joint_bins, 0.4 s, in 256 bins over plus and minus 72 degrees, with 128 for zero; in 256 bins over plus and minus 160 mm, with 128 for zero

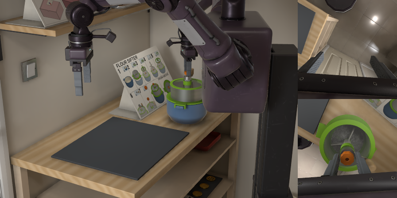R joints 14 118 -68 78 -42 36 -119, 181 -733 238, -1 0 -100, 23 -97 0, 37. L joints 145 23 -130 96 -72 47 153, 492 144 465, 0 0 -100, 0 100 0, 110. Torso joints 908. Base. Camera 198 1490 927, 7 -93 -35, -100 -7 0

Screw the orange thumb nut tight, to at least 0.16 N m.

132 127 127 127 125 127 142 60 128 128 128 128 128 128 128 255 128 128 128 128
